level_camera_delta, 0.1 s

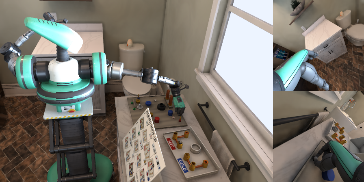R 368 1058 1285, -1 100 -1, 36 0 -93, 2, tips 15 34 124, 16 58 125, 6 44 71, -10 40 63, -21 39 57. L -564 647 1594, 0 100 0, 19 0 -98, 96, tips 15 12 123, 21 -106 124, 4 -106 125, -13 -107 122, -28 -104 102. Base. Camera 1884, 3 56 83, 100 -4 0

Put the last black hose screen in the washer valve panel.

R500500500500500500498t500506499i501494498m500500498r500500498l500500498 L500500500 B500500500
